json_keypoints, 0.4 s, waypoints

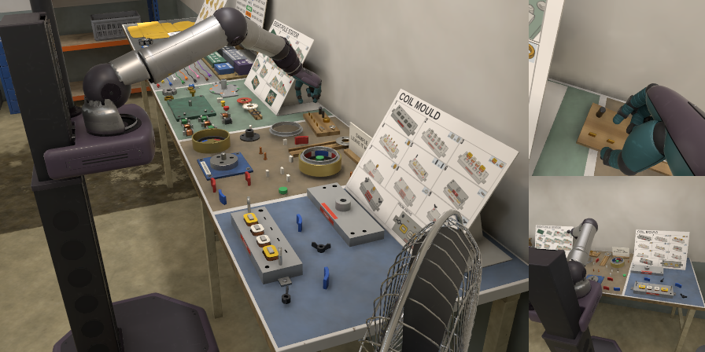R 732 305 80, 2 20 -98, 97 -24 -3, 21, tips 15 21 125, 15 72 126, 6 43 74, -10 40 66, -21 39 59. Base. Camera 46 -1335 706, 26 85 -46, 95 -32 -4
{"arm": {"points": [728.8, 281.6, 198.1, 711.5, 310.3, 81.0, 751.6, 300.6, 80.0], "thumb": [14.7, 21.3, 124.8], "index": [15.5, 71.9, 125.6], "middle": [6.3, 43.2, 74.2], "ring": [-9.9, 40.4, 66.2], "little": [-21.4, 38.7, 59.3]}, "base": [0.0, 0.0, 0.000]}

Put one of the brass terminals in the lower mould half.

{"arm": {"points": [735.5, 293.9, 177.8, 719.3, 323.8, 60.8, 759.2, 313.8, 60.0], "thumb": [15.2, 20.9, 124.9], "index": [15.4, 72.0, 125.6], "middle": [6.3, 43.2, 74.4], "ring": [-10.1, 40.5, 66.2], "little": [-21.1, 38.8, 59.3]}, "base": [0.0, 0.1, 0.000]}
